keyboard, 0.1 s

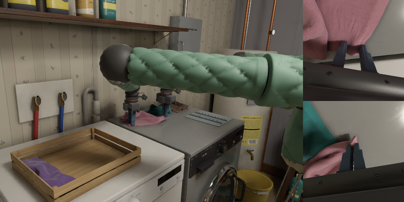R 93 408 1234, 0 100 0, 71 0 -71, 4. L -92 434 1152, 0 100 0, 45 0 -89, 28. Base. Camera 449, 1 26 97, 100 -4 0

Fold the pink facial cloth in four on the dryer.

L> a1 f1 w1 x4
